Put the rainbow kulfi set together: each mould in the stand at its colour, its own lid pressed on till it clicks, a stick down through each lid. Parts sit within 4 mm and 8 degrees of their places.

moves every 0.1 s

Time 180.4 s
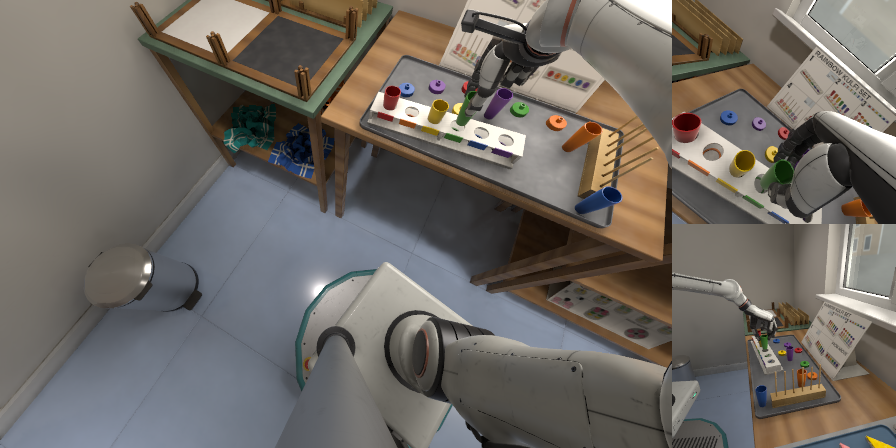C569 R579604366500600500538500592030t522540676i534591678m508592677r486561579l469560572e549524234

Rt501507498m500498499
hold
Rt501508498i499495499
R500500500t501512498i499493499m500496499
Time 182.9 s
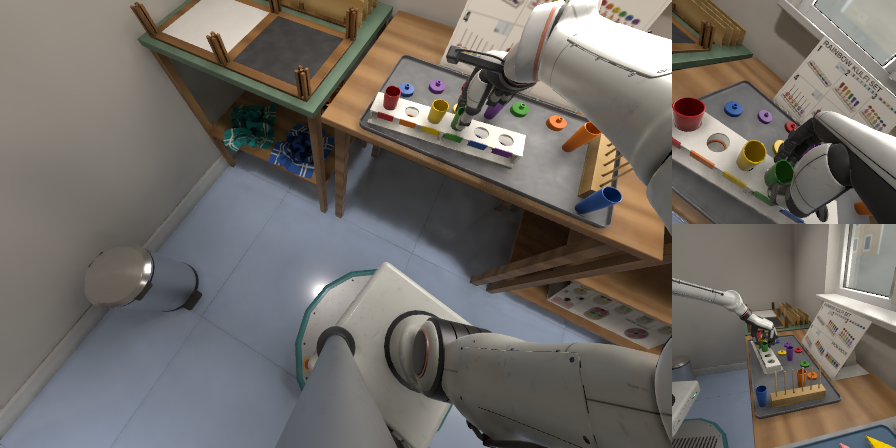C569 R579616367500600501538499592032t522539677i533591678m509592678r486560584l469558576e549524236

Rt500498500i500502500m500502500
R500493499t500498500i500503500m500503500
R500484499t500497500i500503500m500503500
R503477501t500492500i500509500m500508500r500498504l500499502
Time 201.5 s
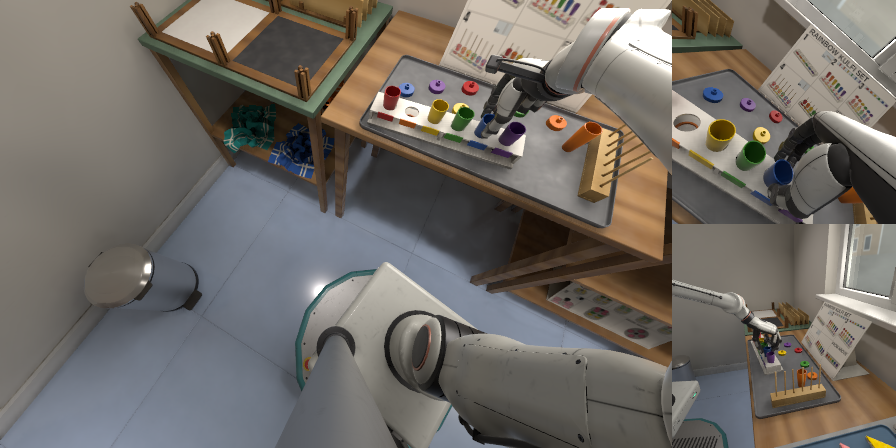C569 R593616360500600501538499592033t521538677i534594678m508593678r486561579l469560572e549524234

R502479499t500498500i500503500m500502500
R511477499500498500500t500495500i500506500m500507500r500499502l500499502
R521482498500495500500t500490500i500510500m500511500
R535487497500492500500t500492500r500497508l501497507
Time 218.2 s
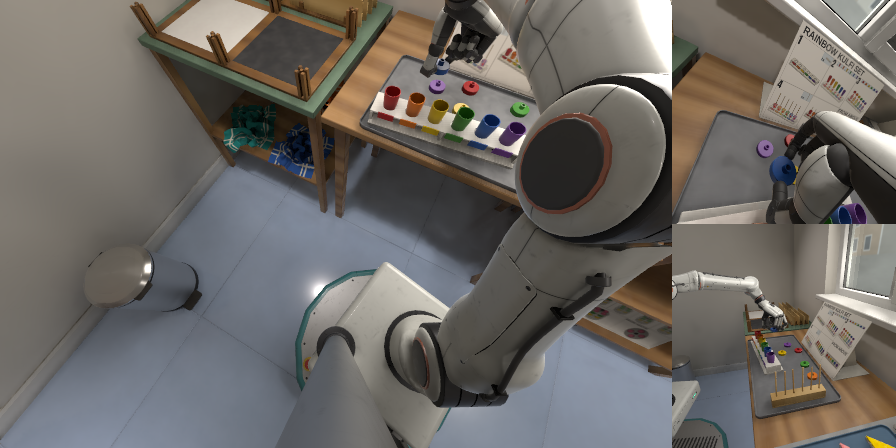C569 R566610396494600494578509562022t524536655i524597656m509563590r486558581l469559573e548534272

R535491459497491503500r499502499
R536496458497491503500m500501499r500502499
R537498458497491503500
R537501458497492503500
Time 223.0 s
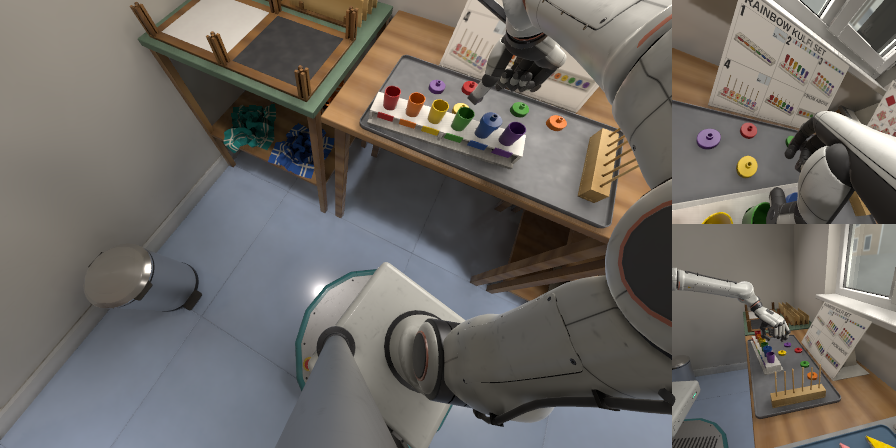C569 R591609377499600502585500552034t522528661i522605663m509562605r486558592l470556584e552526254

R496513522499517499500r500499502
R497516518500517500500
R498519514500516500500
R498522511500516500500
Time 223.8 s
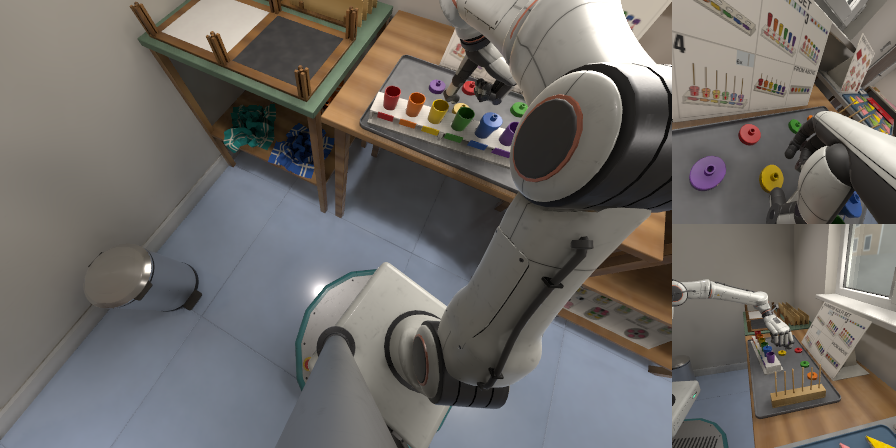C569 R589628391500600500600500508034t522528661i522605663m509562605r486557594l470555585e551540282

R499507499
R500502499500501500500
hold
hold
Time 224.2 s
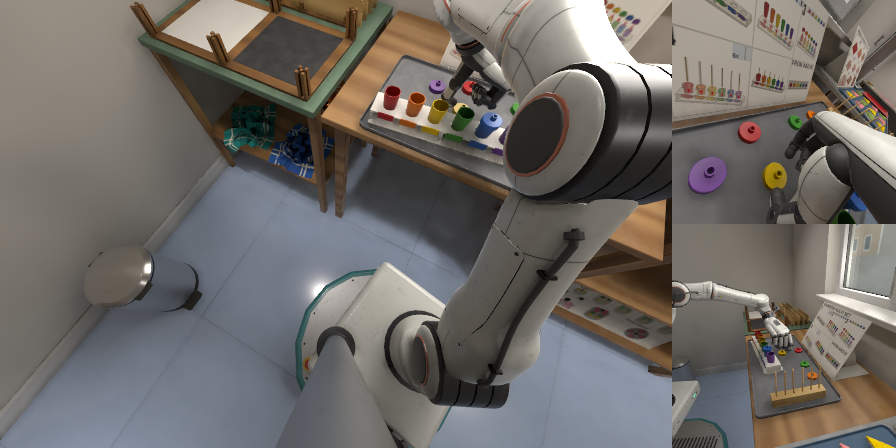C569 R589630391500600500600500504034t522528661i522605663m509562605r486557594l470555585e550541284

R500504499
R501508499
R501511499
R500510499
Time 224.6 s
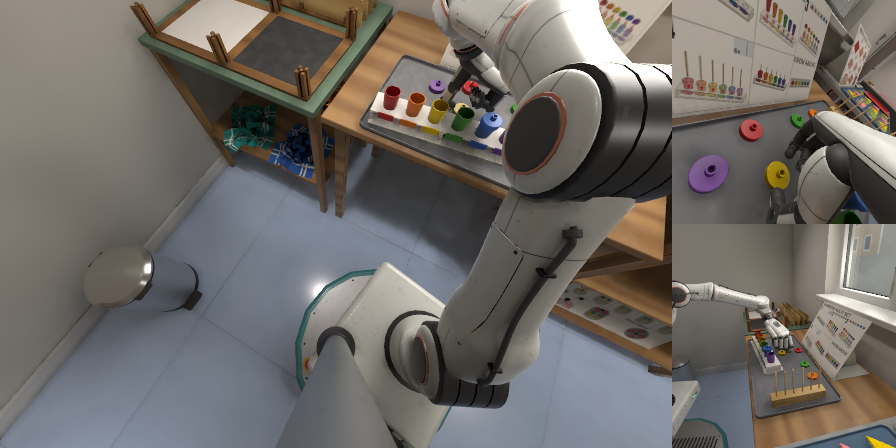C569 R589633391500600500600500504034t522528661i522605663m509562605r486557594l470555585e551542285

R500509499
R500506499
hold
hold
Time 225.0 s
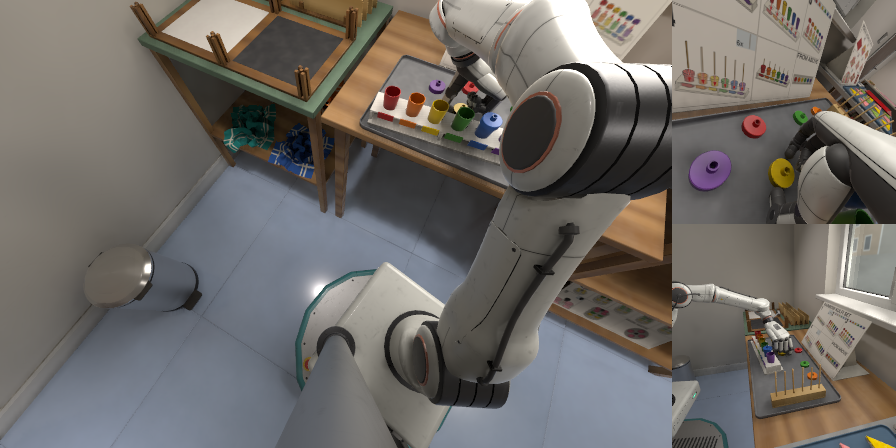C569 R589636391500600500600500504034t522528661i522604663m509562605r486557594l470555585e551542286

R500501499t501503495i501498495
R500503499t502509494i502492494
R500504499t501507497i500499500
R500503499t500505500i501495500m500500498r500501498l500501498
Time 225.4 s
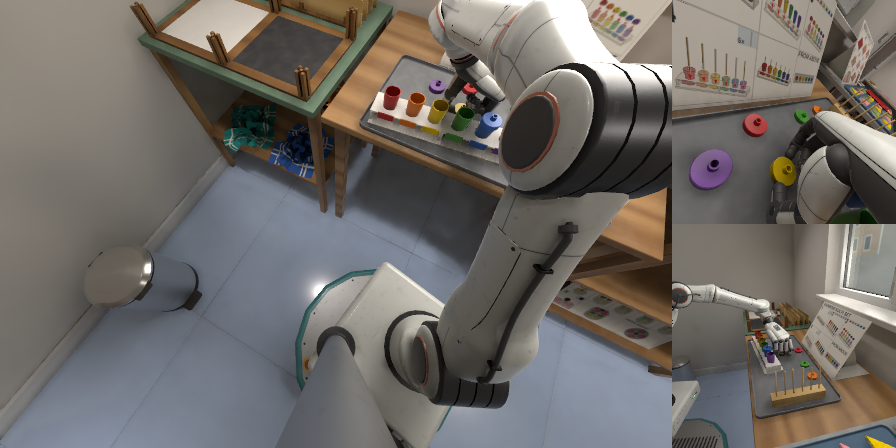C569 R589638391500600500600500504025t523534656i523599658m509562605r486557594l470555585e551542286

R500502498t500510498i501489497m500500495r500500496l501500496
R500502498t501515496i503484494r500500496l501501496
R500492498499499501500m500500495r500500496l501501496
R500481498499498501500t502517492i503483491m500500496r500500496l501501496
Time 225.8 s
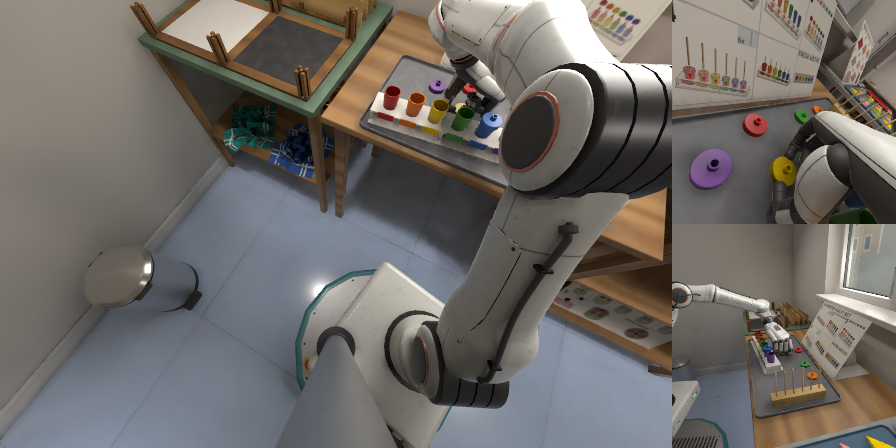C569 R589637391500600500600500505022t523536657i524597658m509562599r486557589l470556580e551542286

R500472499500494501500t503518492m500500496r500500496
R498470498499491502500i503484492m500500496r499501496l500501497
R497469496499489502500t502517493i503485494m500500496r499501496l500501497
R495468495499487503500t501516493m500500496r499501496l500501497
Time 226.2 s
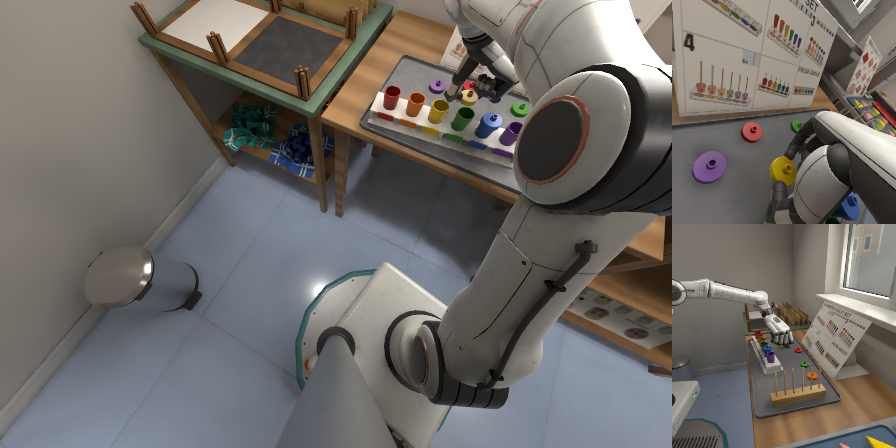C569 R588625390498600498599502517022t524536656i524597656m509562594r486557584l470558576e551538280

R492469493499485503500i502486494m500501496r500501497l500501497
R490472492498484504500t501515494r500502498
R487475490498483504500m500502498r500502498l500501498
R484479489499483504500r499502499
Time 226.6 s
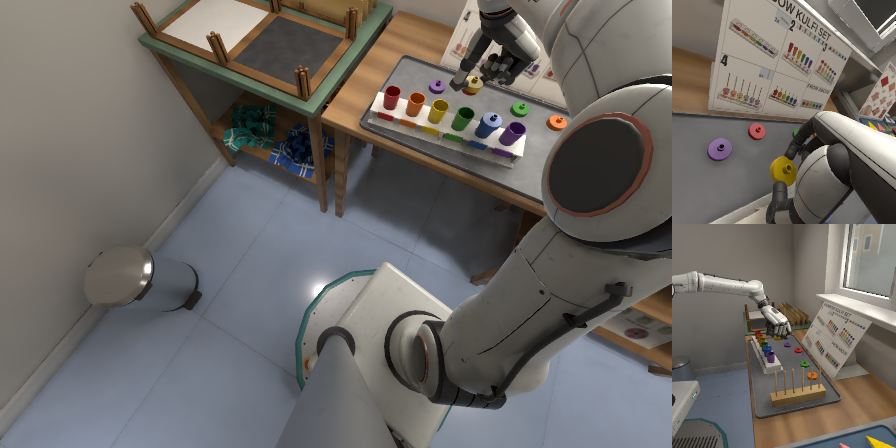C569 R583613387494600494591508540023t524536655i524597656m509563590r486559580l469559573e551534271

R481483487499483504500
R480488486499483504500i502487495r499502499
R478493485498484504500
R477496484498485504500
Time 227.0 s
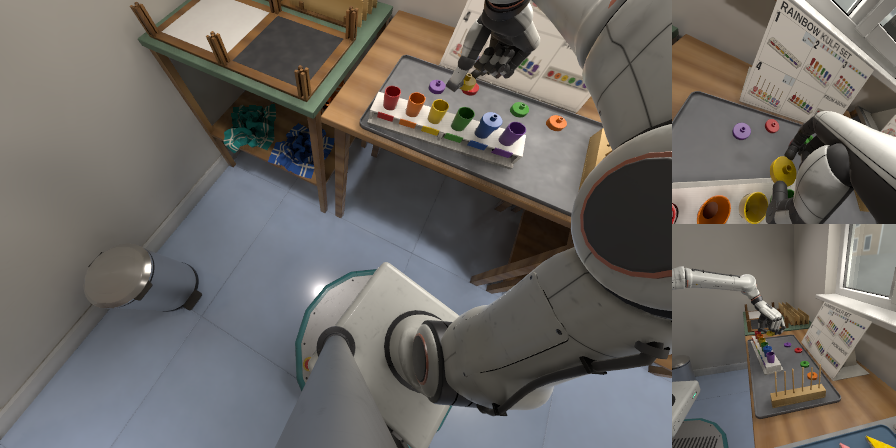C569 R575606379491599489577514562023t524536655i524597656m509564589r485561579l469559572e551528258

R479499485499486504500
R482503486499487504500
R487507490499489503500
R492509494499492502500
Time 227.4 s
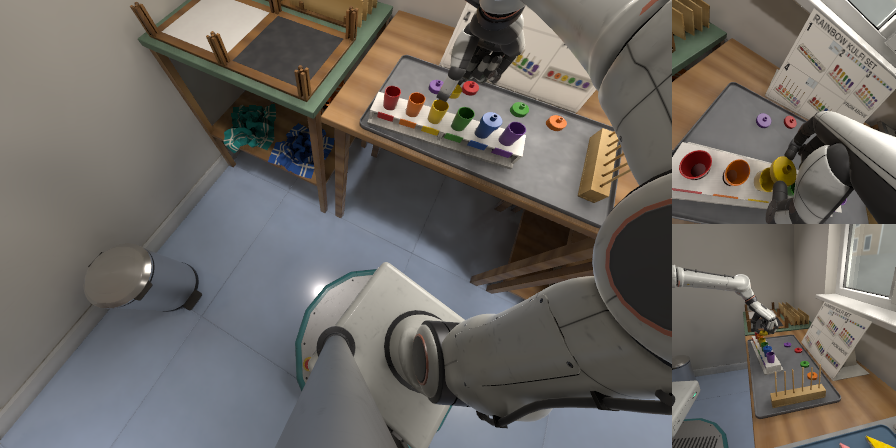C569 R567607374489598485563518575023t524536655i524597656m509564589r485561579l469559572e550526252

R497506496499496502500
hold
R501499499
hold
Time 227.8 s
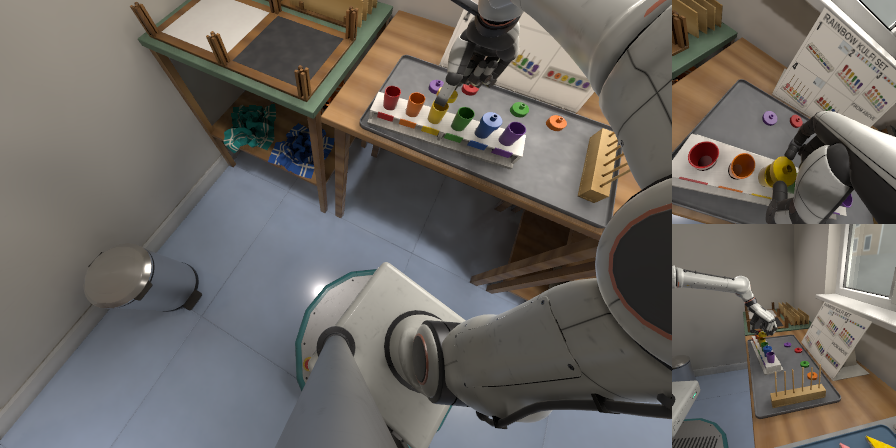C569 R566609373488598484560520578023t524536655i524597656m509564589r485561579l469559572e550526252

R500500499
R500503499501500500500
R499507499502500499500
R499509499
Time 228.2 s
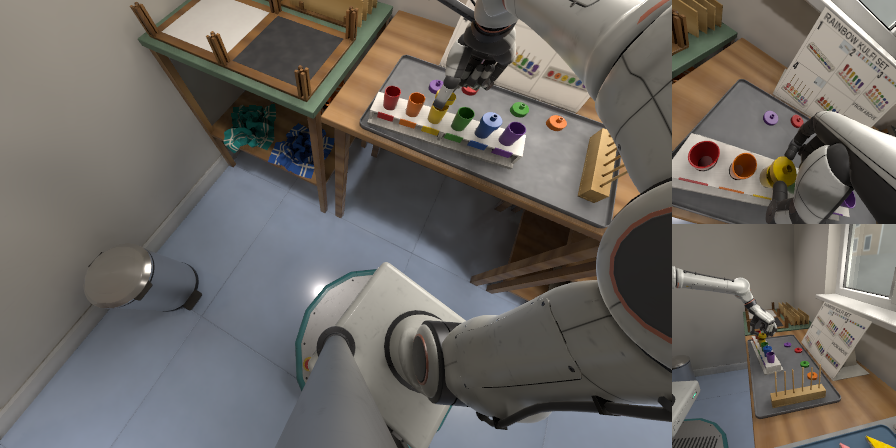C569 R565611373489598485560518578023t524536655i524597656m509564589r485561579l469559572e550526251

R500508499501500500500
R500506499
R500504498
R499502497
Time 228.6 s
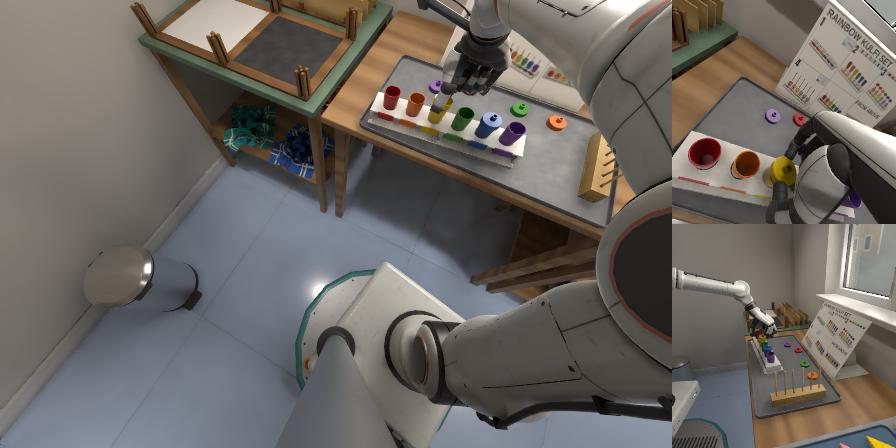C569 R565614373489598486560518578023t524536655i524597656m509564589r485561579l469559572e550526251

R498501496501500499500
R498501496503500497500
R499501497506500496500
R499502497508500495500
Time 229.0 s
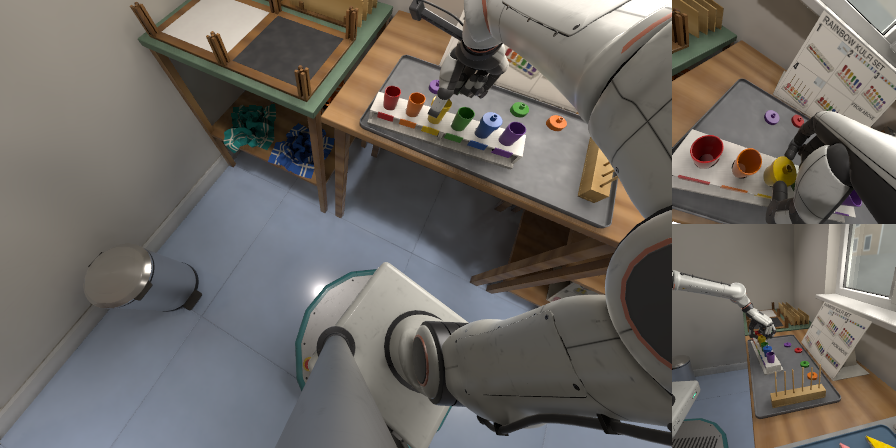C569 R565615372492599490561512579023t524536655i524597656m509564589r485561579l469559572e549525248

R499504497508500494500
R500505498507500494500
R500505499505500496500
R500506499503500498500
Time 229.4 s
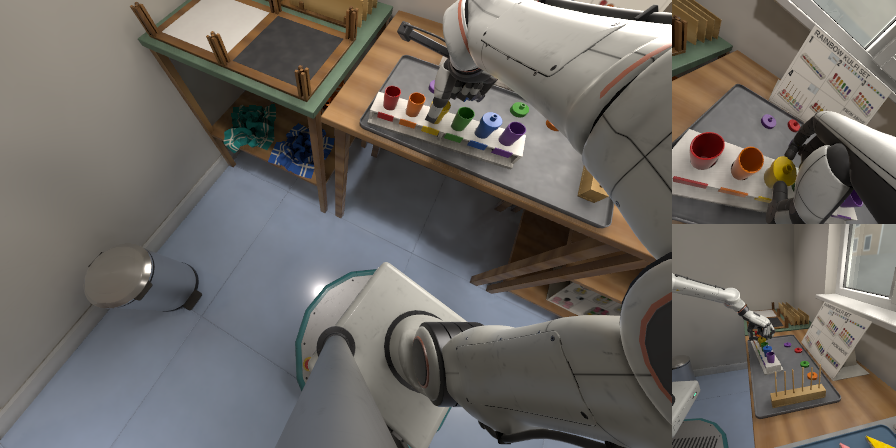C569 R565617373500600501561499579023t523536655i524597656m509564589r485561579l469559572e549524243

R500508499
R500508499500500500500
Rt502517495i502485495
hold
Rt503518495i503484494
R501505499t502514496i502488496
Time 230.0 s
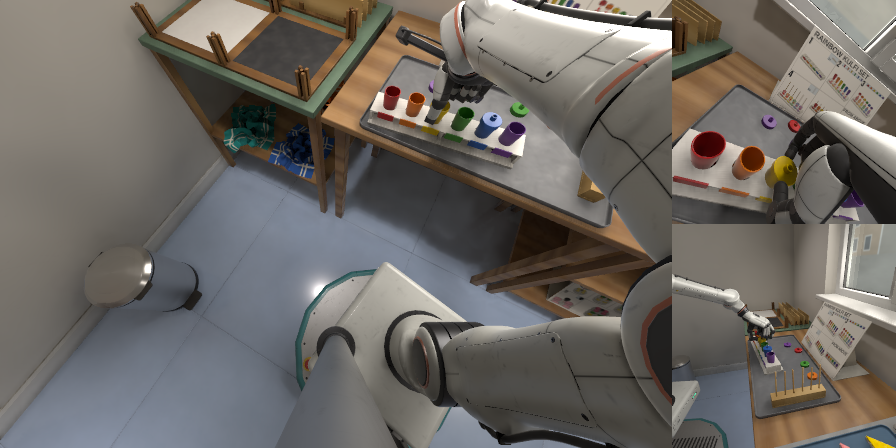C569 R565617373501600502561498579024t523535654i524597656m509564589r485561579l469559572e549524243

R501503499t501505499i501496499
R501500499t500499500i499500500
Rt500499500i500501500
R501499499t500498500i500502500
R500492499t500498501i500502500
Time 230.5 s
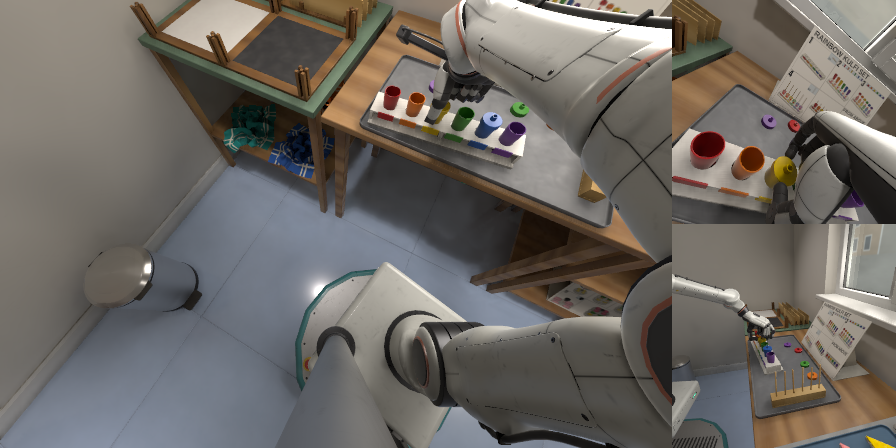C569 R565617373501600502561498579027t523533654i524599656m509564589r485561579l469559572e549524243

R501485499t498495507i498506507m500499502r500499502l500499502
R505480500500498500500t497497506m500499508
R511480502500495500500m500497511r500497508l501497507
R521483504500492500500t500500501m500498510r500498505l501498505
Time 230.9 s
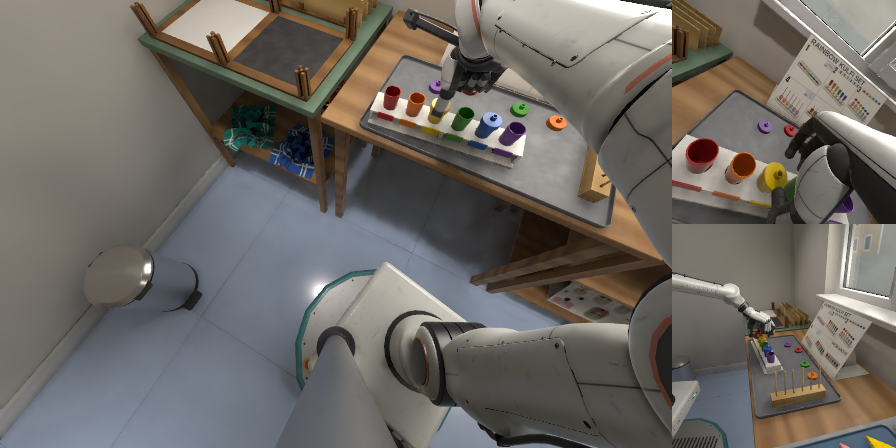C569 R567610373501600501558498581033t520529660i522605663m509562597r485559583l469557575e549524241

R530487507500490500500m500500507r501496506l502497505
R536492508500488500500t500499501m499501504r501498505l501499506
R538496509500487500500t501499501m499501503
R540498509501486500500r500500503l500501504
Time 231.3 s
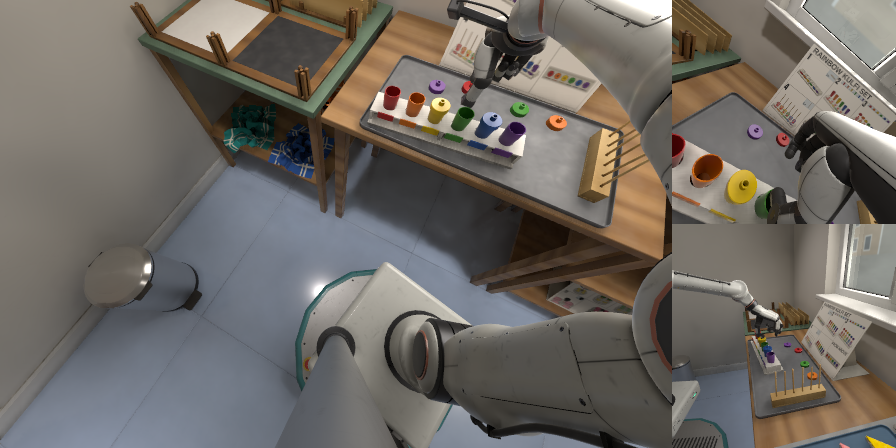C569 R581607377501600500543499590033t521529661i522605663m508562604r486556591l470555583e551525245

R541499509501485500500m500500501r499501502
R541499509501484500500r499501502
R539499509501484500500
R540500509501483499500
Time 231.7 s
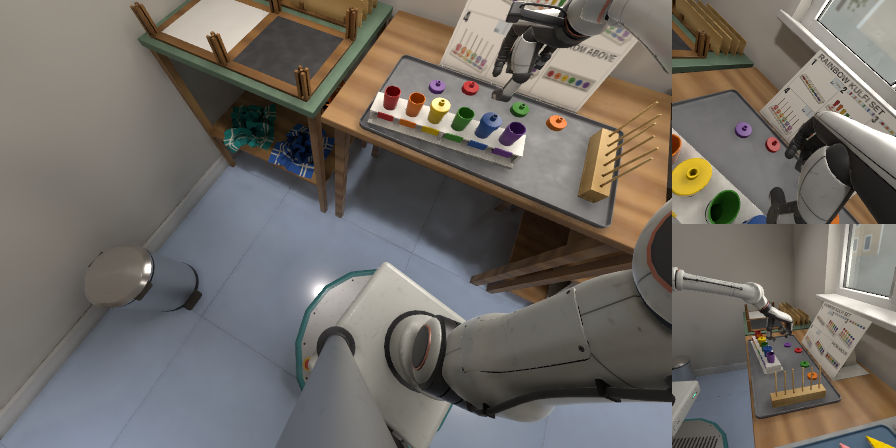C569 R598606381500600500519500598034t522528662i522605663m508562605r486557593l469556585e557527253

R540501508500482500500
R540503508500482500500
R538505509501483500500
R536509508501484500500
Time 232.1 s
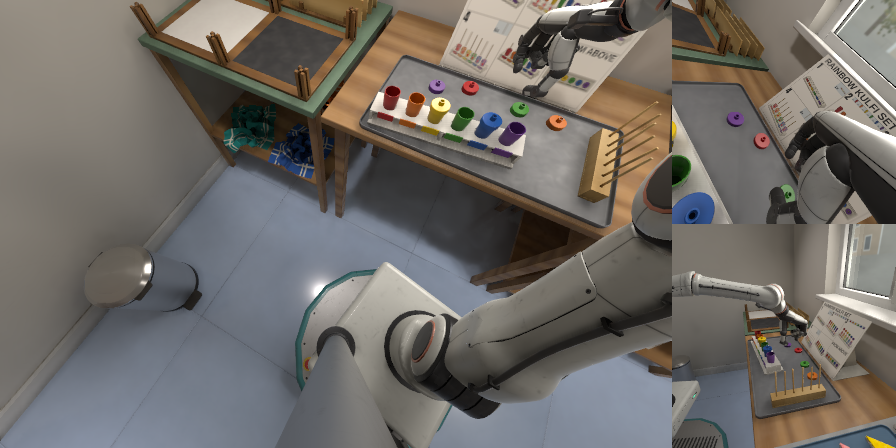C569 R614610388500600500492500600034t522528662i522605663m508562605r486557593l469556585e568535268

R535514507500484500500
R530518506500485500500
R524521505500486500500
R519526504500487500500
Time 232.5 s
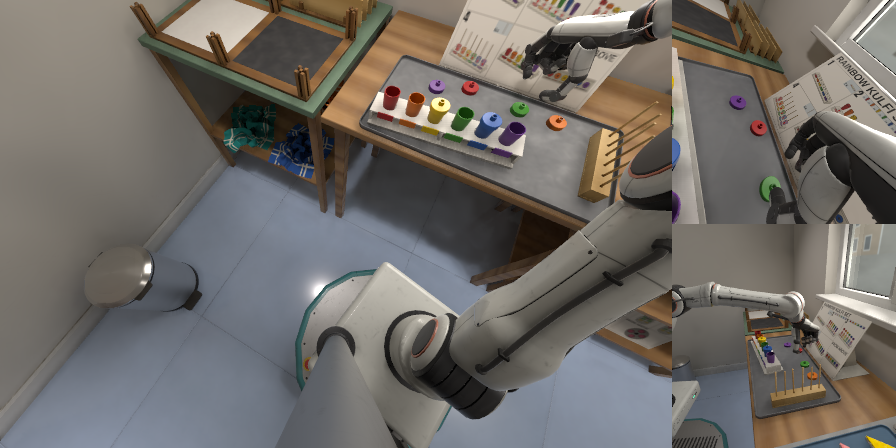C569 R627618391500600500469500595034t522528662i522605663m508562605r486557593l469556585e580545279

R514529503500489500500
R507526501500491500500
R503520500500493500500
R501512499500496500500
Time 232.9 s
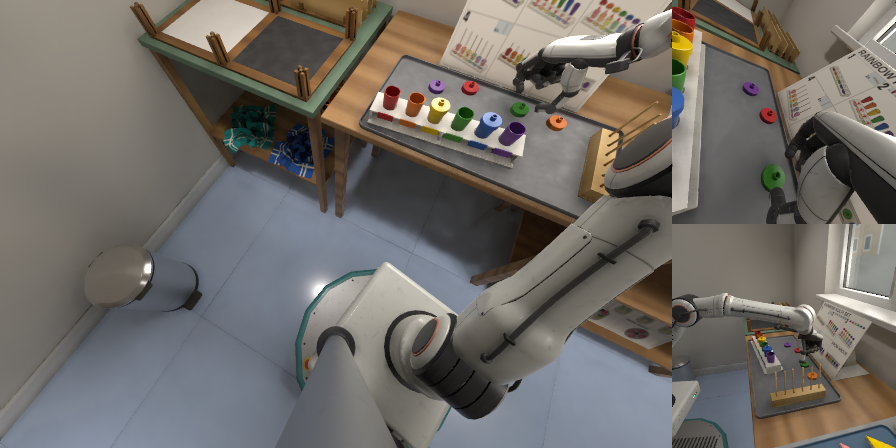C569 R631629392500600500455500589034t522528662i522605663m508562605r486557593l469556585e587553284

hold
hold
hold
R500504500
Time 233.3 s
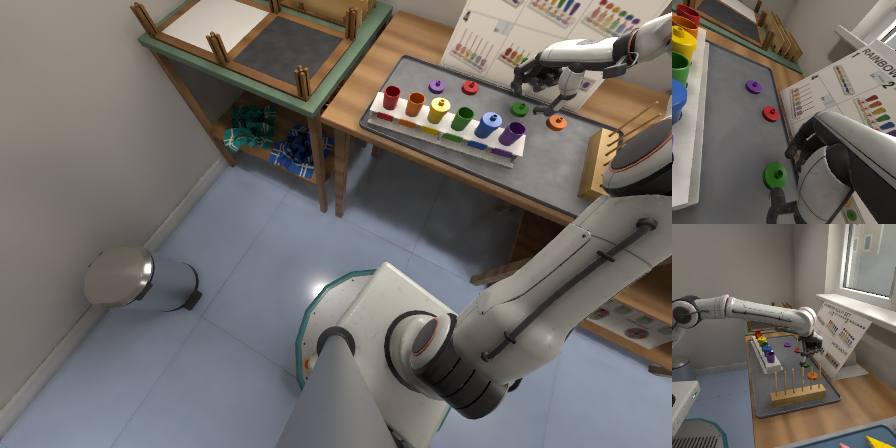C569 R631630392500600500454500589034t522528662i522605663m508562605r486557593l469556585e587553285

R500509501
R500512500
R500510499
R500508499
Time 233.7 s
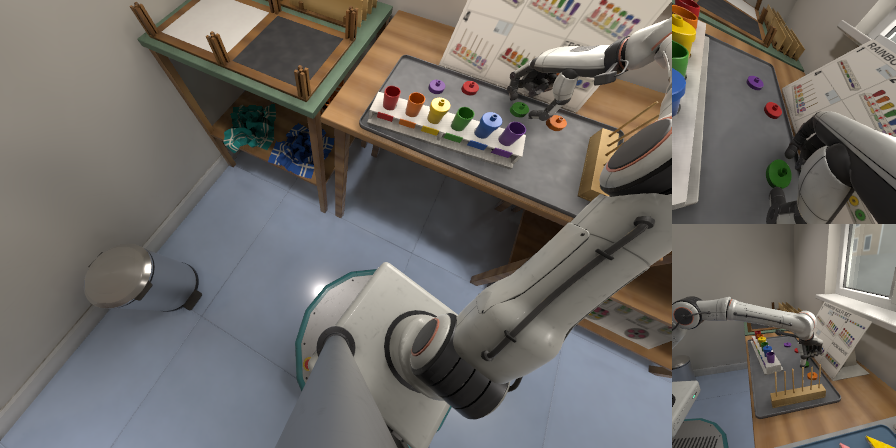C569 R631635393500600499454500589034t522528662i522605663m508562605r486557593l469556585e588554286

R500505499
R500503499
hold
hold
R500502499t501505493i501495493
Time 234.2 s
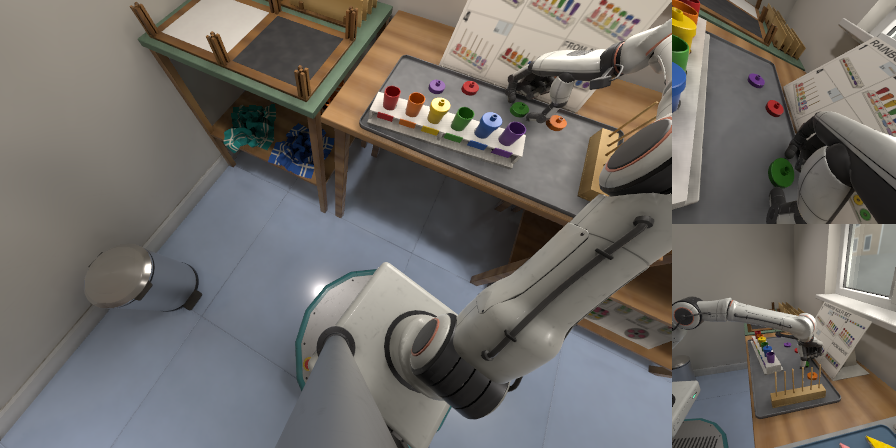C569 R631636393500600500455500589034t522528661i522605663m508562605r486557593l469556585e588554286

R500504499t502511493i502489494
R499504499t500503500i500497500l501500499
R499502499t500507499i501493499m500500496r500501497l501500497
R500503499t501515496i502487496r500500496l501500496
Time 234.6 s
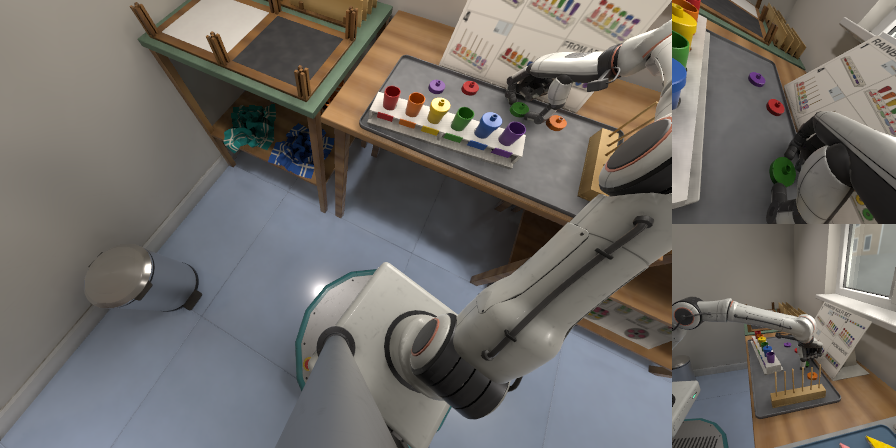C569 R631638393500600500454500589025t523534658i523599659m509562604r486557592l470556584e588554286

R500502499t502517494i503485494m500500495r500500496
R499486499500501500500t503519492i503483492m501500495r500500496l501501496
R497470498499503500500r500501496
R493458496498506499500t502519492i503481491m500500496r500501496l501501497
